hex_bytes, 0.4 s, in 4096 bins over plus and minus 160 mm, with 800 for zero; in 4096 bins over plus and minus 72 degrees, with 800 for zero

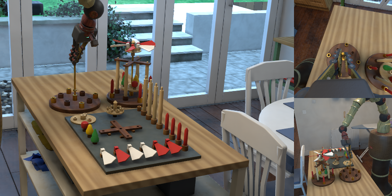R -284 548 2004, -32 86 39, 76 -1 65, 7. Base. Camera 1561, 2 33 94, 100 -5 0

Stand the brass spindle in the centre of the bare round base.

7AA7FB88A800800800F47800800800
